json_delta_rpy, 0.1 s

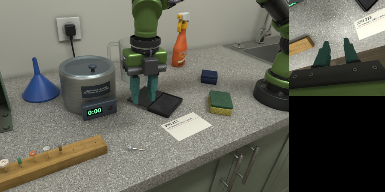R 540 104 122, -1 2 -100, -99 -12 0, 34. Camera 664 588 419, -22 -83 -51, -97 23 5

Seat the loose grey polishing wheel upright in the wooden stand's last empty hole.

{"arm": {"position": {"x": 6.4, "y": 8.2, "z": -9.3}, "rotation": {"roll": 0.2, "pitch": -0.2, "yaw": 6.5}}}
